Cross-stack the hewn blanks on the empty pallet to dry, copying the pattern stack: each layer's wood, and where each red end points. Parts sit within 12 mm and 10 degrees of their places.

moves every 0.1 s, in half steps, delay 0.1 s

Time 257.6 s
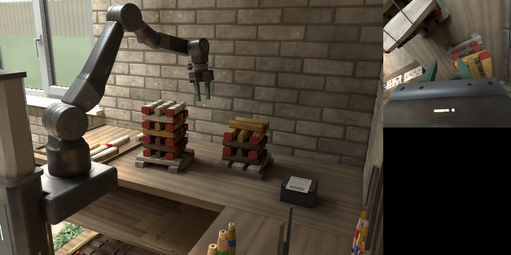C517 R510582613510599489577500564047e437496566

R387486520504520502500
R388490519504520502500
R388490519503522504500
R389492521503522504500
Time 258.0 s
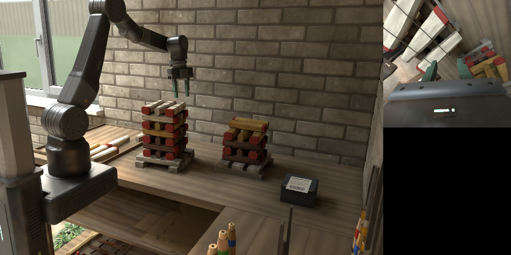C517 R486580618507599489586499551047e423488563

R389494521504522502500
R388498519502522501500
R388500519501520503500
R390502520503520504500
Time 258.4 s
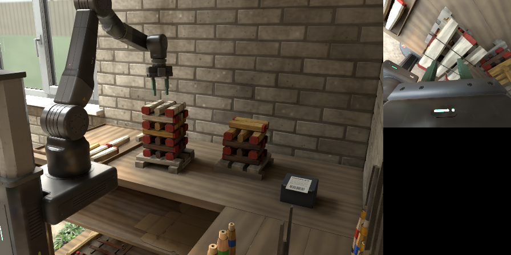C517 R461579622505599490593499535047e412483559

R390508520504522502500
R392520516504522502500
R396534516504522502500
R402548514504522502500
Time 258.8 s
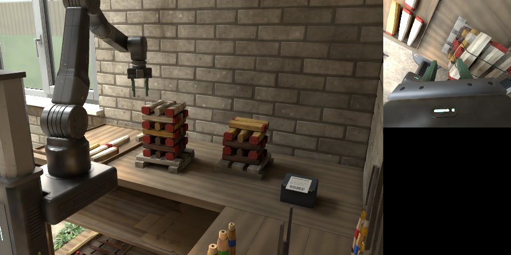C517 R437582626502600492598500520047e403481557

R408560510504520502500
R413566509504520502500
R415570510504522502500
R418574509504522502500
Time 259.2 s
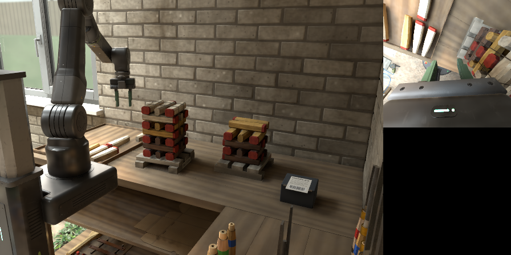C517 R417596629501600494600500504047e396482561

R420574508504522502500
R420574508503522499500
R420576508503520499500
R420576508504520502500
